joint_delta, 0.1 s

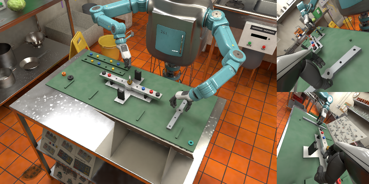R joints 79 53 -74 122 69 -62 22, 453 -132 96, -1 0 -100, 67 74 0, 17, tips 17 25 107, 17 69 108, 6 44 74. L joints 79 42 -69 61 110 -81 -78, 557 263 48, 0 0 -100, 2 100 0, 50, tips 15 -14 125, 21 -79 126, 4 -79 126. Torso joints 309. Base. Camera 1410 473 978, -63 -34 -70, -49 87 1

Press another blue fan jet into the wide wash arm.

R461614507520624564274501t500500500i500501500m500500500 L500500500500500500500501t500500500i501500500m500500500 B500500500
